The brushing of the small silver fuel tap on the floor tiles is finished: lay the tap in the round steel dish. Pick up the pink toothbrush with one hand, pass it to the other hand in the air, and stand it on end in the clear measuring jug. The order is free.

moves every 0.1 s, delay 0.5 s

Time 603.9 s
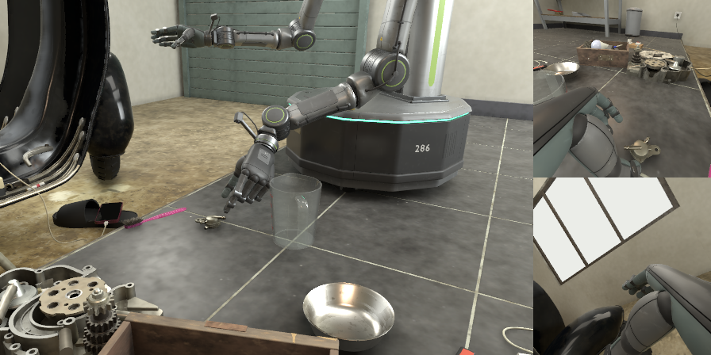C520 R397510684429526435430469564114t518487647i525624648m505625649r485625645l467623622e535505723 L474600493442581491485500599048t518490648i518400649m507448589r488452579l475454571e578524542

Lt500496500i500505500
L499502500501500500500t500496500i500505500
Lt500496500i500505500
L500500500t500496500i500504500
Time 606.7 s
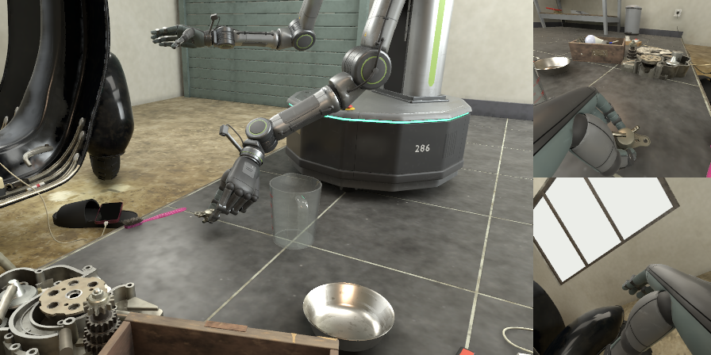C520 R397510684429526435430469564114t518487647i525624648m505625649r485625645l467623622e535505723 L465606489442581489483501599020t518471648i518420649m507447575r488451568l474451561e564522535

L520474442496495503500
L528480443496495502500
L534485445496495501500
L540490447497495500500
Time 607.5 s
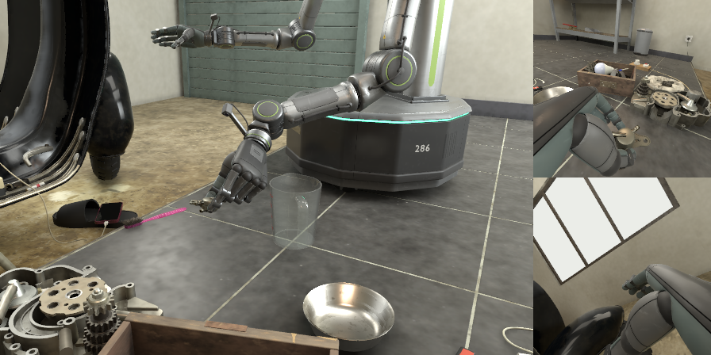C520 R397510684429526435430469564114t518487647i525624648m505625649r485625645l467623622e535505723 L471584454438575477474509596020t518471648i517420649m507447575r488450567l474450561e574523518

L549504454500496493500
L549505455501496492500
L550507456502495490500
L549508457503495489500
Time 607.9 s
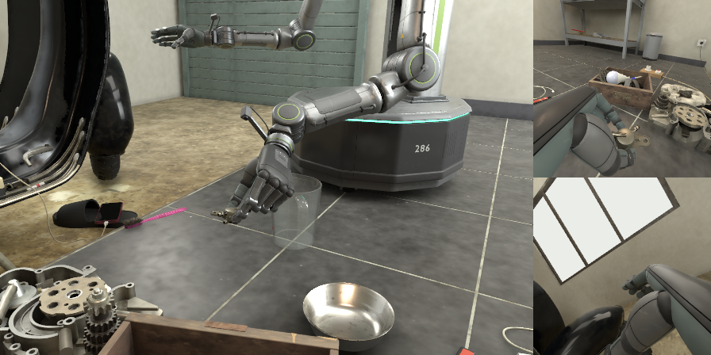C520 R397510684429526435430469564114t518487647i525624648m505625649r485625645l467623622e535505723 L485583437441575472470511595020t518471648i517420649m507447575r488450567l474450561e584521507

L550510457504496487500
L550512458505496486500
L548513459505496486500
L545515463505496486500
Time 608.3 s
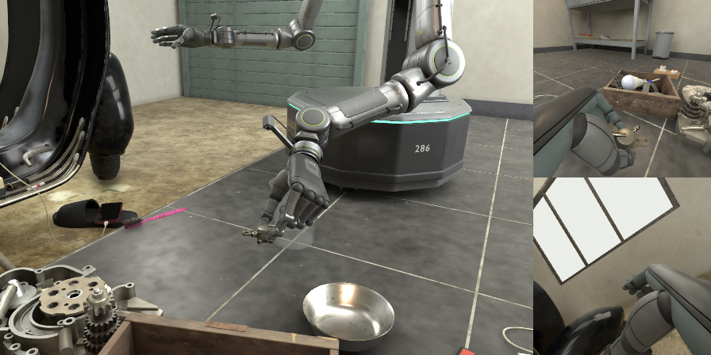C520 R397510684429526435430469564114t518487647i525624648m505625649r485625645l467623622e535505723 L502585422448580470466514593020t518471648i517420649m507447575r488450567l474450561e593518497

L539516468505497487500
L529517477504497490500
L519517485503498493500
L510512493
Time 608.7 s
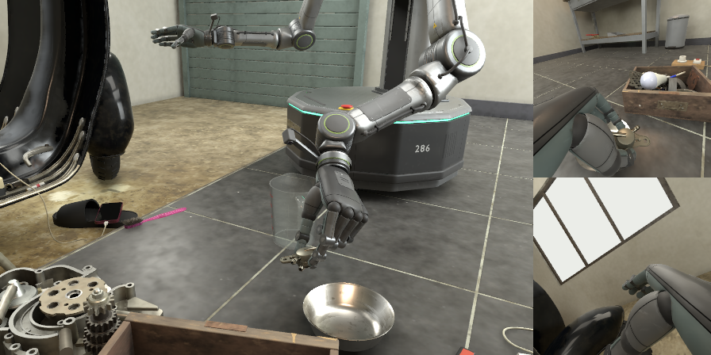C520 R397510684429527435430469564114t518487647i525624648m505625649r485625645l467623622e535505723 L519589408462588471464514592020t518471648i517420649m507447575r488450567l474450561e598514487

hold
hold
hold
L500499500
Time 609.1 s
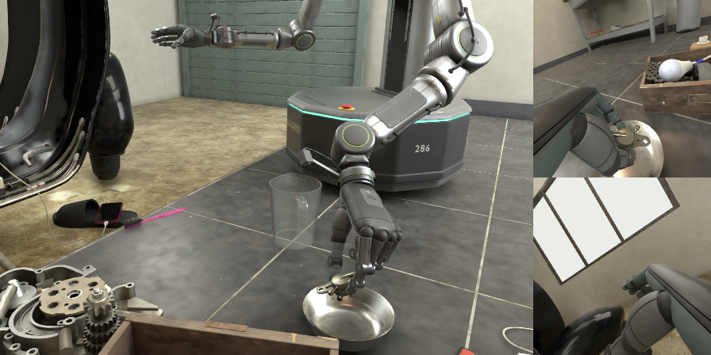C520 R397510684429527435430469564114t518487647i525624648m505625649r485625645l467623622e535505723 L532595398475594475463514592020t518471648i517420649m507447575r488450567l474450561e598510479

hold
L500501500
L500509500
L501519499
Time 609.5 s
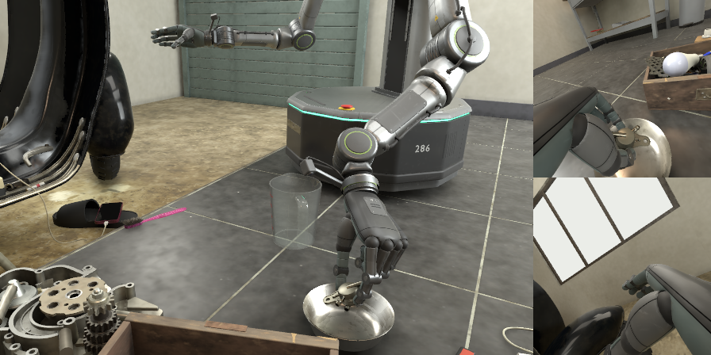C520 R397510684429527435430469564114t518487647i525624648m505625649r485625645l467623622e535505722 L533598396477594476462514592020t518471648i517420649m507447575r488450567l474450561e596509479

L501527499500501500500
L500529500
L500524501
L500517501
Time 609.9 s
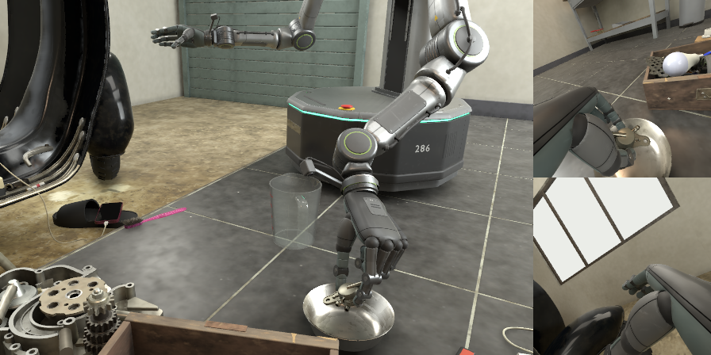C520 R397510684429527435430469564114t518487647i525624648m505625649r485625645l467623622e535505722 L533598396477594476462514592020t518471648i517420649m507447575r488450567l474450561e596509479

L501510501
hold
hold
hold
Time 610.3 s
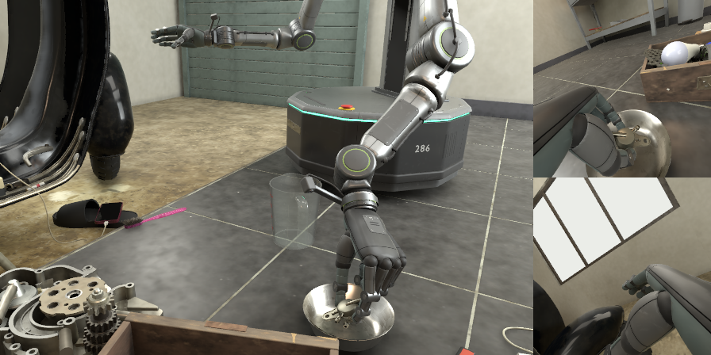C520 R397510684429527435430469564114t518487647i525624648m505625649r485625645l467623622e535505723 L533607396477594476463514592020t518471648i517420649m507447575r488450567l474450561e589510480

hold
hold
hold
L499498500
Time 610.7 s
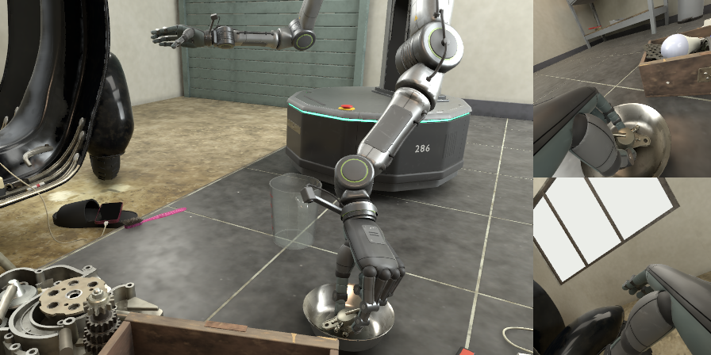C520 R397510684429527435430469564114t518487647i525624648m505625649r485625645l467623622e535505723 L534611396477594476463514592020t518471648i517420649m507447575r488450567l474450561e583510480

hold
Lt501485496r500499499
hold
hold
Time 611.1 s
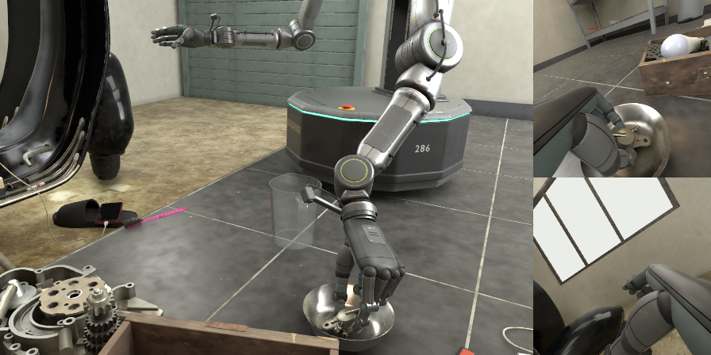C520 R397510684429527435430469564114t518487647i525624648m505625649r485625645l467623622e535505723 L534611396477594476463514592020t518471648i517420649m507447575r488450567l474450561e583510480

Lt500489498i502511498
L501498500t500497500i500503500
L501497500t500501500i500499500
L501496501
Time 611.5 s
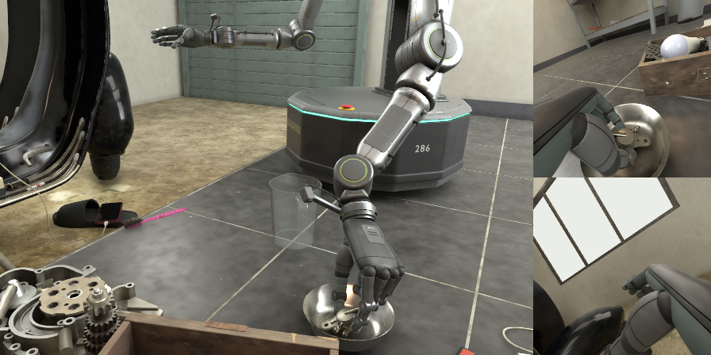C520 R397510684429527435430469564114t518487647i525624648m505625649r485625645l467623622e535505723 L533610396477594476463514592020t518471648i517420649m507447575r488450566l474450561e583510480

L499493502t501501500
L499489505i500499500
L497481508t500504500i500495500m500501502r500501502l500501502
L495473512t500506500i500492500m500501506
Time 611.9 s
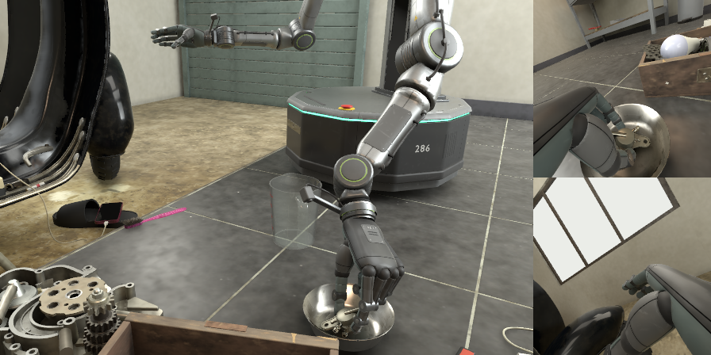C520 R397510684429527435430469564114t518487647i525624648m505625649r485625645l467623622e535505723 L533610396477594476463514592021t517472648i517419650m507447575r488449566l474450561e583510480

L491465518t500505500m500502509r500502507l501502506
L488461522m500501509r500501505l502503505
L485463524m500500507l501502506
L485469522m500499505r500502504l501501505
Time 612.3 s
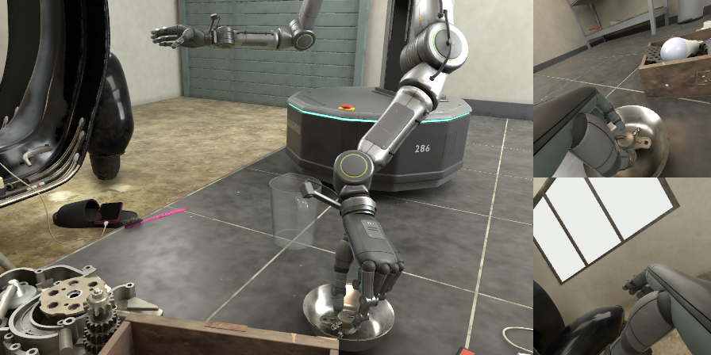C520 R397510684429527435430469564114t518487647i525624648m505625649r485625645l467623622e535505723 L533608397477594476463514592023t518473648i517418649m507447575r488449566l474450561e586510480

L488480516m500500503r500502504l500500503
Ll500500502
Lm500500501r500500502
Lr500499502
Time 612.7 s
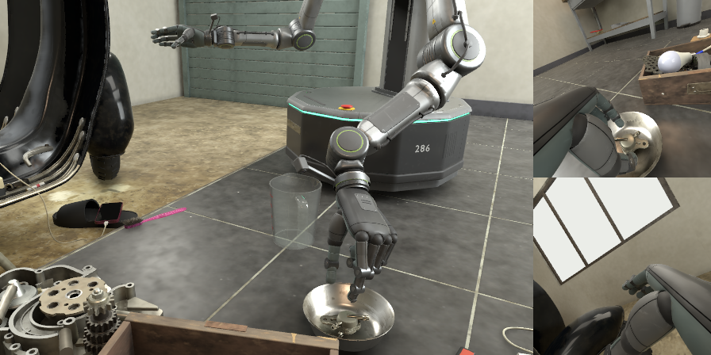C520 R397510684429526435430469564114t518487647i525624648m505625649r485625645l467623622e535505723 L530597403477594476463515592031t518478648i517411649m507449584r488451573l475453566e596511482

hold
hold
L495497504498503501500t500499500i500502500
L490494508495507502500t501495499i501506499m500500499r500500499l501500499
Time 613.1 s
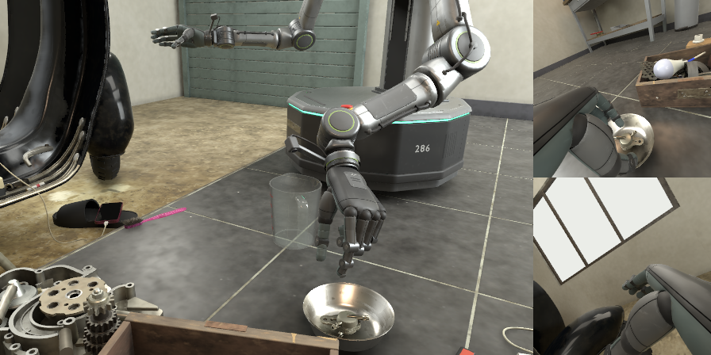C520 R397510684429526435430469564114t518487647i525624648m505625649r485625645l467623622e535505722 L527590408477594476463514592031t518479648i518410649m508449588r488453577l474454570e599512484

L483491514493511503500t500499500i500502500m499500500r500500501l501500500
L478489517491514504500t500497500i500503500m500500499r500499500
L473487521489516504500t500501501i500498501m500500501r500500501l500500501
L471487523488518504500i500499500
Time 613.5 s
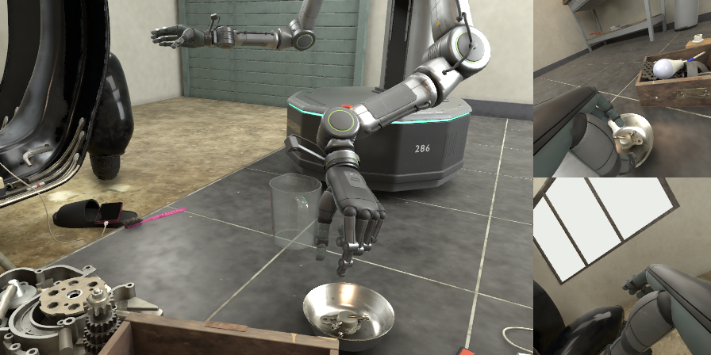C520 R397510684429527435430469564114t518487647i525624648m505625649r485625645l467623622e535505722 L527590408477594476463514592032t518479648i518410649m508448588r488452578l474454571e599512484

L469485524487519504500
L469485525487520505500
L469485525488520505500
L469486526488520504500
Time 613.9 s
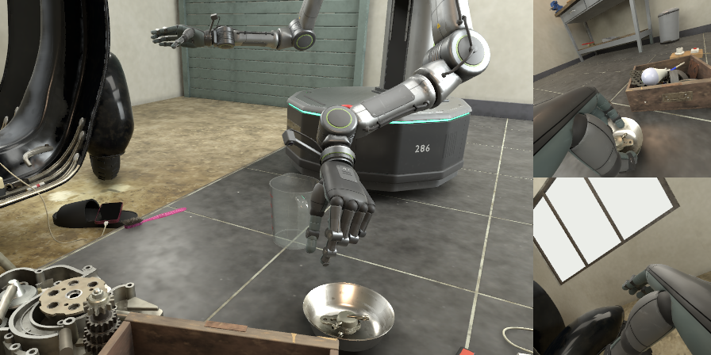C520 R397510684429526435430469564114t518487647i525624648m505625649r485625645l467623622e535505722 L521588412471592472474521594027t518476648i518413649m507448588r488452578l475454570e601514487

L468485525488521504500
L467484526489521503500
L467484525489521503500
L467484525489521502500
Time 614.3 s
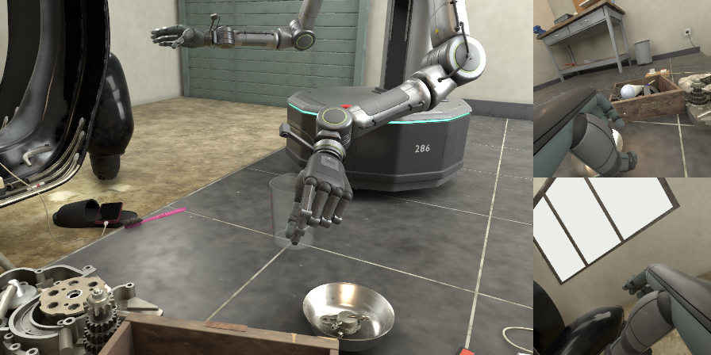C520 R397510684429527435430469564114t518487647i525624648m505625649r485625645l467623622e535505722 L510583420461586467494534594029t518477648i518412649m507448589r488452579l474454571e603516494

L467485525489521502500
L466485526490521501500
L466485525490522500500
L466485525491522499500
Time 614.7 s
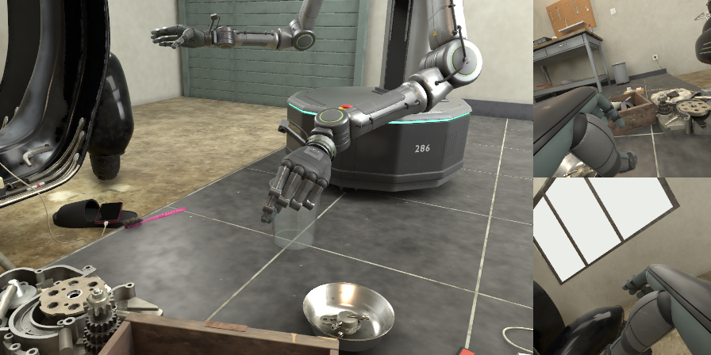C520 R397510684429527435430469564114t518487647i525624648m505625649r485625645l467623622e535505722 L499577428450580466514546588029t518477648i518412649m507448589r488452579l474454571e604518499

L466485524491522499500
L466485524491522498500
L466486524491522498500
L465486523491522497500
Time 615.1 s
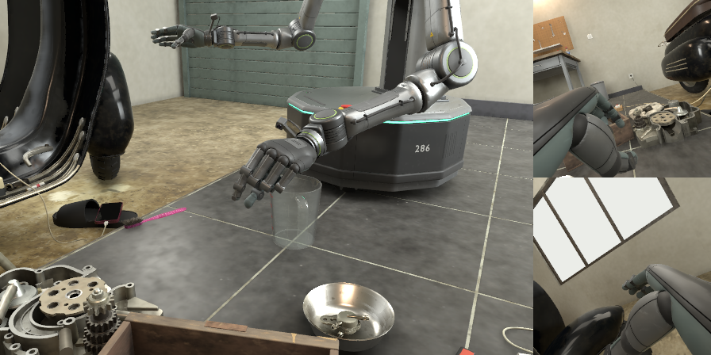C520 R397510684429526435430469564114t518487647i525624648m505625649r485625645l467623622e535505722 L487572437442575469533557576029t518477648i518412649m507448589r488452579l474454571e602519501

L466487523492522496500
L466487523492522495500
L466487523492522495500
L466488522493522495500
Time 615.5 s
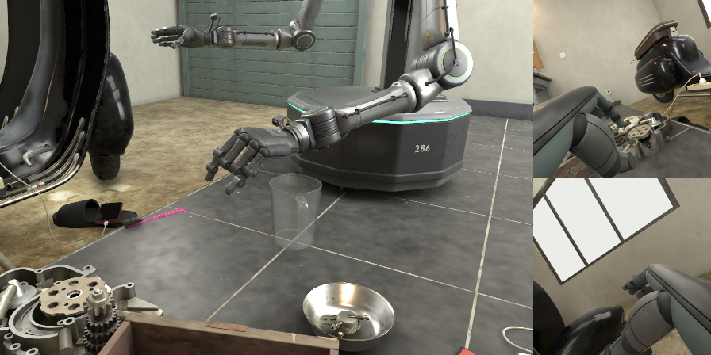C520 R397510684429526435430469564114t518487647i525624648m505625649r485625645l467623622e535505722 L475568445436573476551563558029t518477648i518412649m507448589r488452579l474454571e599519500

L466488522493522494500
L466489521493521493500
L467489521493521492500
L467490521493521491500
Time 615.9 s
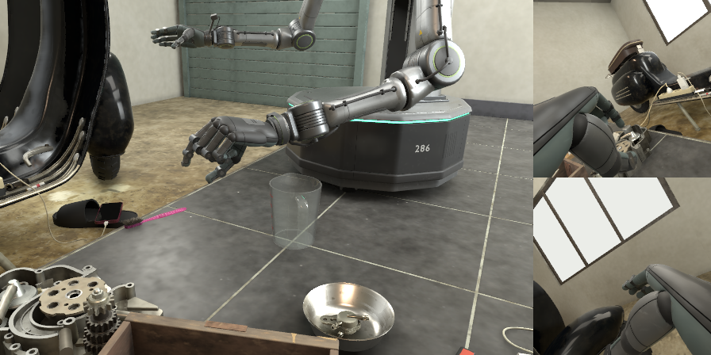C520 R397510684429527435430469564114t518487647i525624648m505625649r485625645l467623622e535505722 L464564453435574485566565537029t518477648i518412649m507448589r488452579l474454571e593518497

L467490521493521490500
L468491521493520490500
L468490521493520489500
L469491521493520489500
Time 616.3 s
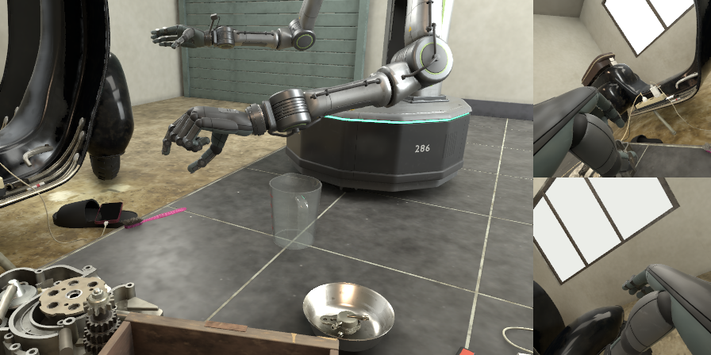C520 R397510684429527435430469564114t518487647i525624648m505625649r485625645l467623622e535505723 L453561461438578493577562514029t518477648i518412649m507448589r488452579l474454571e585517493

L469491521493519488500
L470491521493519488500
L471491521493519487500
L472491521493518486500
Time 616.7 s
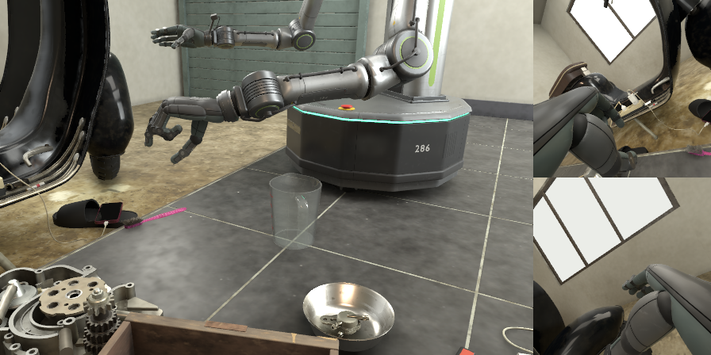C520 R397510684429527435430469564114t518487647i525624648m505625649r485625645l467623622e535505723 L442559469446584500584554490029t518477648i518412649m507448589r488452579l474454571e572514489

L472491522493518486500
L473490522493517486500
L474490522493517486500
L476490522493517485500
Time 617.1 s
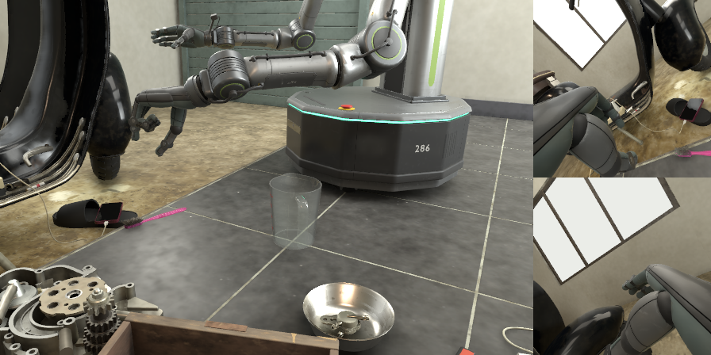C520 R397510684429527435430469564114t518487647i525624648m505625649r485625645l467623622e535505723 L432557476458591503585540467029t518477648i518412649m507448589r488452579l474454571e557509487

L478490521493516486500
L480490519493514487500
L484492516494512490500
L487493513496509492500
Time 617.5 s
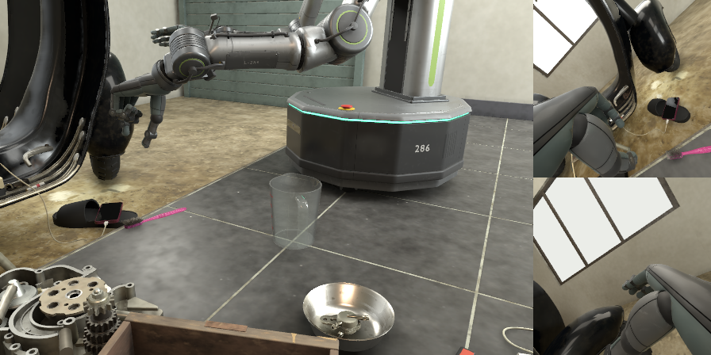C520 R397510684429527435430469564114t518487647i525624648m505625649r485625645l467623622e536505723 L424555483474597503582524447029t518477648i518412649m507448589r488452579l474454571e539501488

L493495507498506495500
L497496504
hold
hold
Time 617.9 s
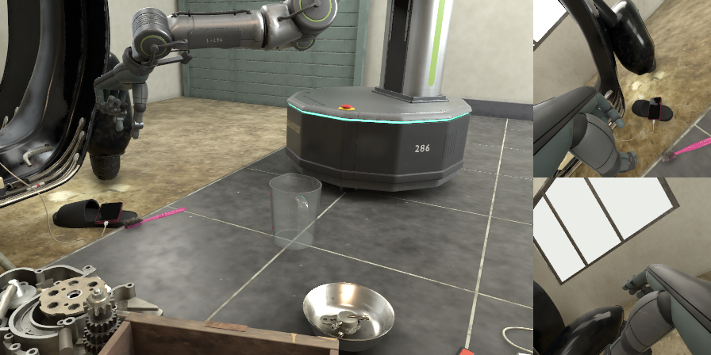C520 R397510684429527435430469564114t518487647i525624648m505625649r485625645l467623622e536505723 L417552490489599498573507432029t518477648i518412649m507448589r488452579l474454571e520490492

L500499500
hold
hold
hold
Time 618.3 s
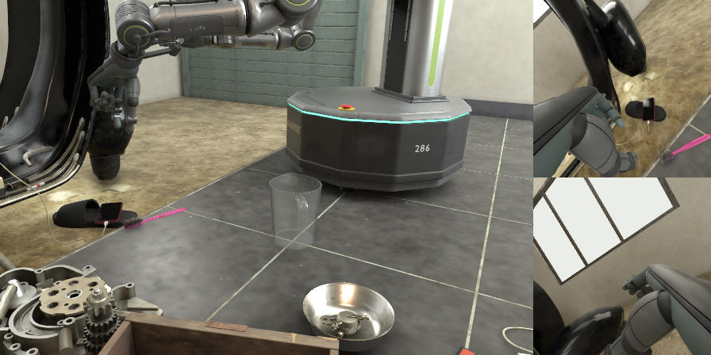C520 R397510684429526435430469564114t518487647i525624648m505625649r485625645l467623622e536505723 L415551492495600496569501427029t518477648i518412649m507448589r488452579l474454571e511482494

hold
hold
L502498500
hold
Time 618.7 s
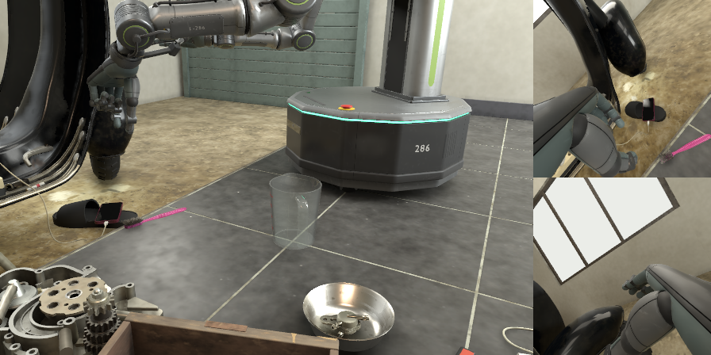C520 R397510684429526435430469564114t518487647i525624648m505625649r485625645l467623622e536505723 L415551492495600496569501427029t518477648i518412649m507448589r488452579l474454571e511482495

hold
hold
hold
R500500500 L501500500
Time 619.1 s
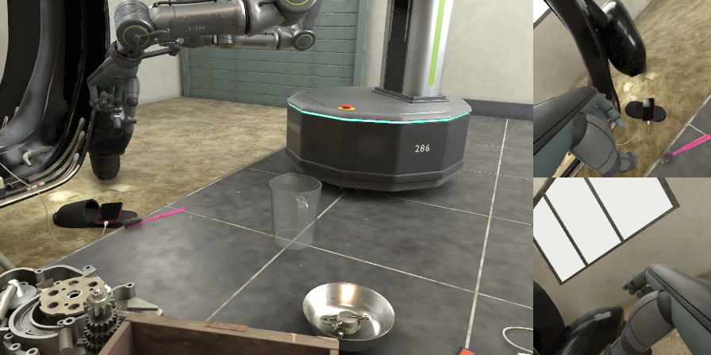C520 R397510684429526435430469564114t518487647i525624648m505625649r485625645l467623622e536505723 L414551492495600496569501427029t518477648i518412649m507448589r488452579l474454571e511482495

R500503500e499505499 L501504500e498502501
R500509500e499511499 L500510500e498508501
R501516500e499518499 L500516500e498516501
R501522500e499524499 L500522500e498522501
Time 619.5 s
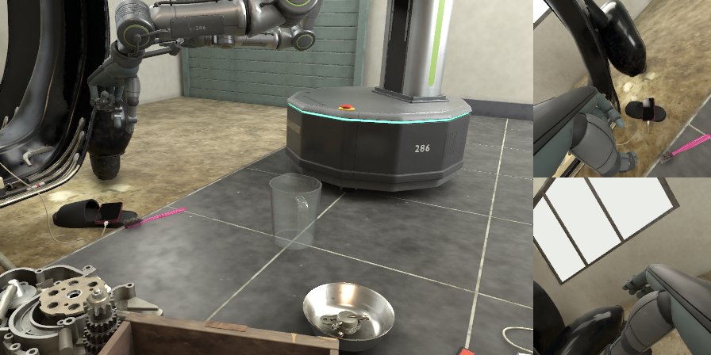C520 R397510684429526435430469564114t518487647i525624648m505625649r485625645l467623622e536505723 L415551492495600496569501427029t518477648i518412649m507448589r488452579l474454571e511482494

R501527500e500528498 L501527500e498525501
R501533500e500530496 L501533500e496525502
R501532500e500530497 L501532500e497525502
R500529500e499529498 L500529500e497525501
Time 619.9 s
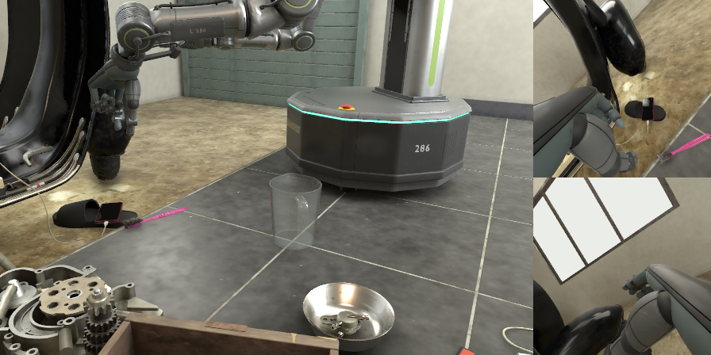C520 R397512684429527435430469564114t518487647i525624648m505625649r485625645l467623622e535506722 L415553492495600496569501427029t518477648i518412649m507448589r488452579l474454571e511483494

R500527500e499529499 L500528500e498526501
R500527500e499529499 L501528500e498527501
R501527500e499528499 L501527500e499527501
R501526500e499528499 L501526500e499526501
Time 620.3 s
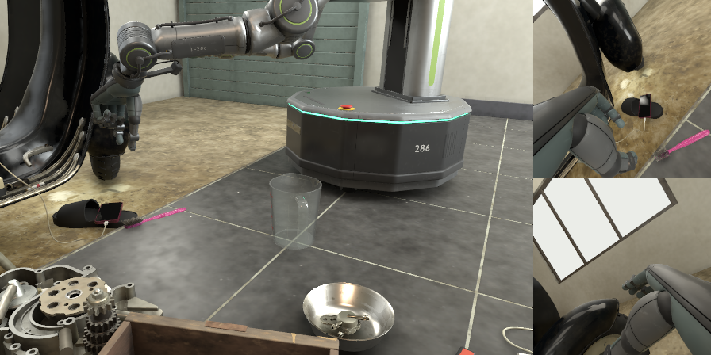C520 R397522684429527435430469564114t518487647i525624648m505625649r485625645l467623622e536514722 L415563492495600496569501427029t518477648i518412649m507448589r488452579l474454571e511491495

R501525500e499527499 L501525500e499526501
R500526500e499527499 L501526500e498525501
R500525500e499527499 L501525500e499525501
R500525500e499527499 L500525500e498525501
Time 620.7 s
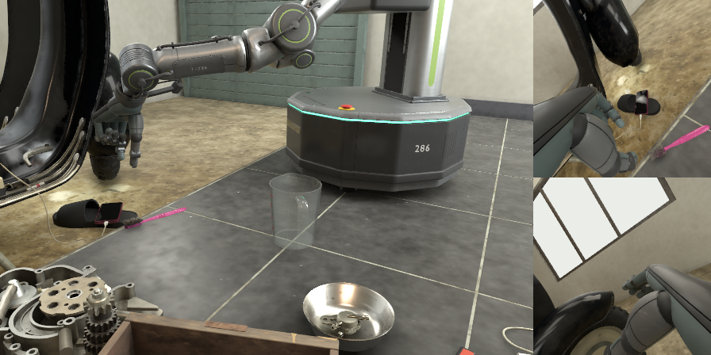C520 R397532684429526435430469564114t518487647i525624648m505625649r485625645l467623622e536524722 L415573492495600496569501427029t518477648i518412649m507448589r488452579l474454571e510500495

R501525500e500528499 L500525500e498526501
R501526500e500528500 L500526500e499527501
R501527500e500529499 L501527500e499527501
R500527500e499528499 L501527500e499527501
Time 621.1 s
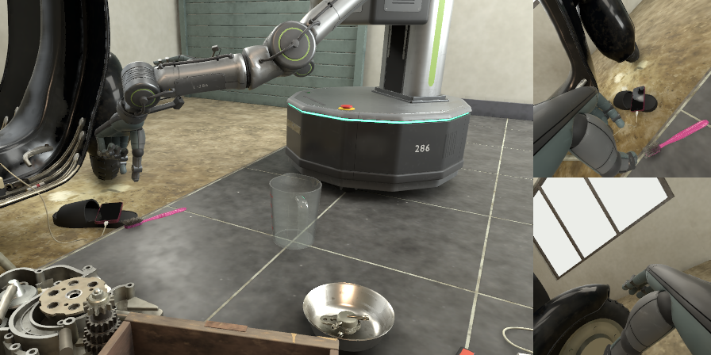C520 R397541684429526435430469564114t518487647i525624648m505625649r485625645l467623622e536533722 L415582492495600496569501427029t518477648i518412649m507448589r488452579l474454571e510509495

R500526500e499528499 L501526500e499527501
R500525500e499528499 L500526500e499527501
R500525500e499528500 L500525500e499527500
R501523500e499527501 L500523500e500528500
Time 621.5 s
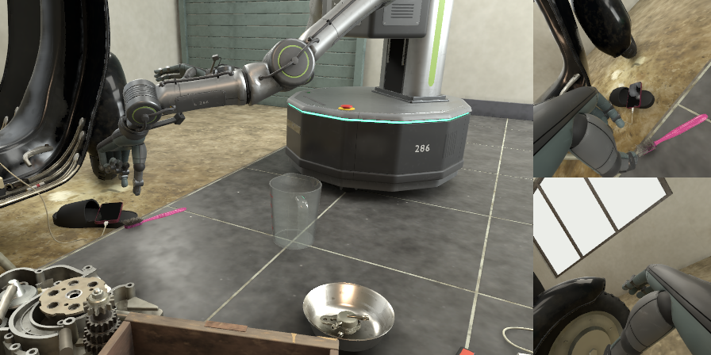C520 R397550684429526435430469564114t518487647i525624648m505625649r485625645l467623622e536542722 L415590492495600496569501427029t518477648i518412649m507448589r488452579l474454571e510518495

R501518500e499524502 L501518500e501526500
R501512500e499517502 L501512500e501519500
hold
hold
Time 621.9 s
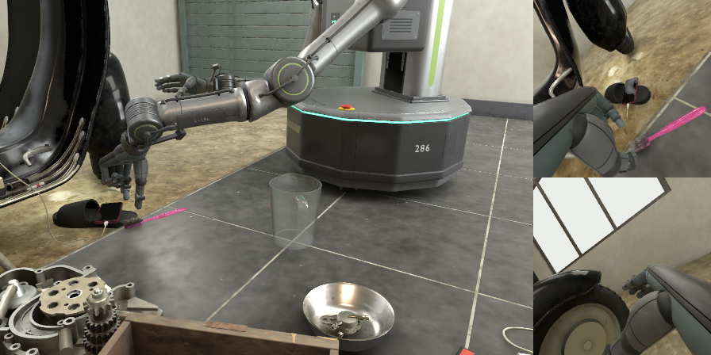C520 R397559684429526435430469564114t518487647i525624648m505625649r485625645l467623622e535551722 L415600492495600496569501427029t518477648i518412649m507448589r488452579l474454571e510527495

R500500500
hold
hold
L499508502499501500500t500498500
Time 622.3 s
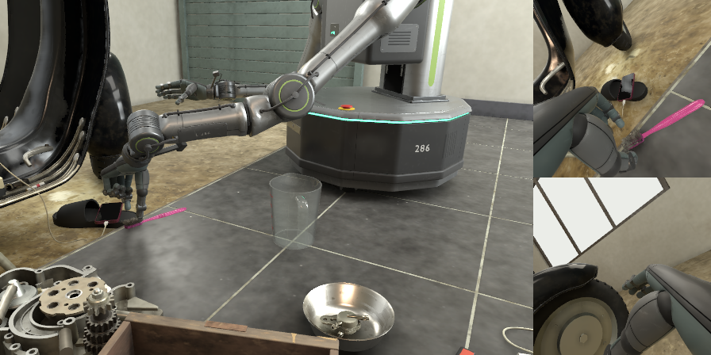C520 R397565684429526435430469564114t518487647i525624648m505625649r485625645l467623622e535559723 L415606492495600496569501427029t518477648i518412649m507448589r488452579l474454571e511536494

L498515503t500495500i500504500
L498520503t500494500
L499518501t500495500i500505500
L500512500500500500500t500495500i500505500
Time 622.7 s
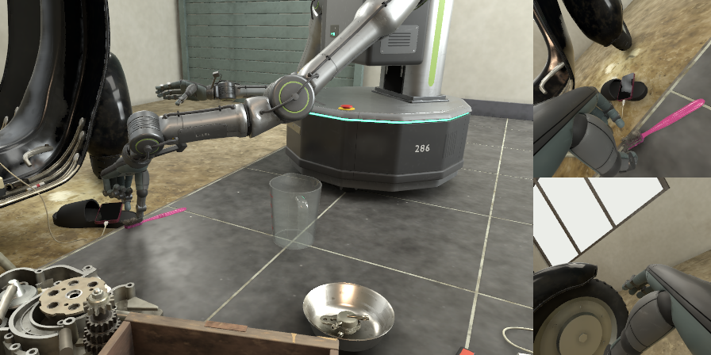C520 R397565684429526435430469564114t518487647i525624648m505625649r485625645l467623622e535560723 L415606492495600496569501427029t518477648i518412649m507448589r488452579l474454571e511537494

Lt500495500i500505500
Lt500495500i500505500
Lt500495500i500505500
Lt500495500i500505500
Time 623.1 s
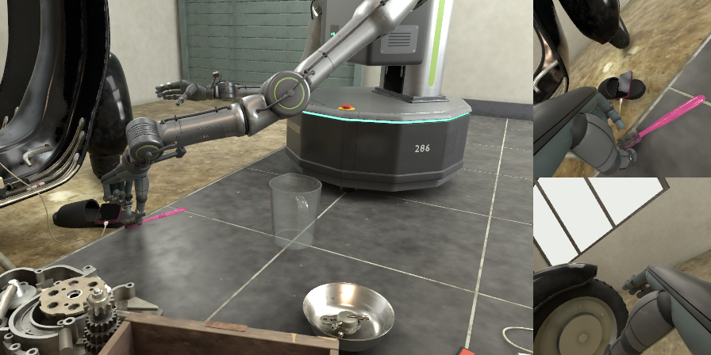C520 R397565684429527435430469564114t518487647i525624648m505625649r485625645l467623622e535560723 L414611493495600496568500427022t518472648i518415649m507448589r488452579l474454571e509535496

Lt500495500i500505500
Lt500495500i500505500
Lt499495500i500505500
Lt500497499i500503499m500500499r500500499
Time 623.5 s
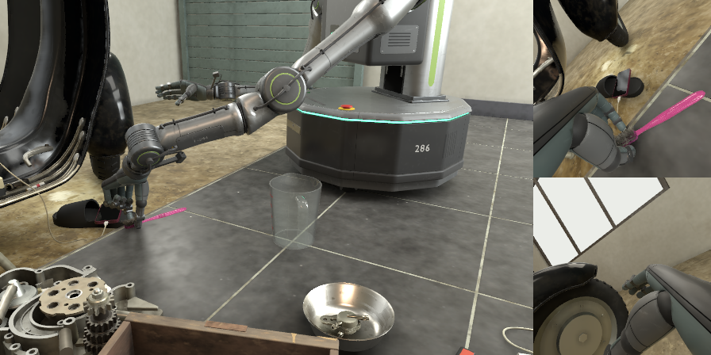C520 R397565684429526435430469564114t518487647i525624648m505625649r485625645l467623622e535560723 L414613493496600496568500427014t518466648i518421649m507448589r488452579l474454571e506532496

Lt500493497i501507497m500500497r500499497l501500498
Lt501489496i502511496m500500496r500500496l501500497
Lm500500496
Lm500500496r500500496l501499497
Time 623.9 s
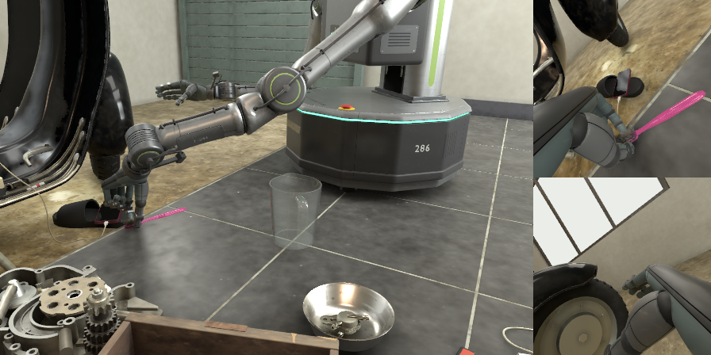C520 R397565684429526435430469564114t518487647i525624648m505625649r485625645l467623622e535560723 L414613493495600496568500427007t518462649i518425650m507448589r488452579l474454571e506532496

Lm500500496l501499497
Lm500500496r500500497
Lm500500496r500499497l500500497
L502499502500501500500
